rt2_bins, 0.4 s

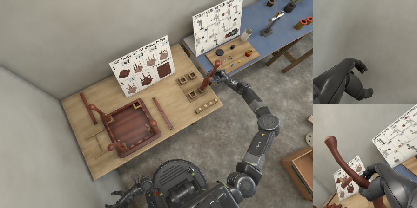R 596 -490 188, 37 91 -15, 92 -34 20, 24, tips 15 27 124, 24 65 125, 6 66 125, -10 40 61, -21 40 55. L 264 394 83, 38 82 -43, 58 -57 -58, 54, tips 15 -12 125, 24 -81 126, 6 -82 126, -10 -40 66, -21 -39 60. Base. Camera 327 57 1181, 27 -15 -95, -49 -87 0

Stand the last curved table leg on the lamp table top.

0 128 128 150 128 128 128 232 128 128 128 128 128 128 128 128 128 128 129 126 128 129 126 128 128 128 128 128 128 110 128 128 128 128 128 128 128 128 128 128 128 128 128 128 128 128 128 128
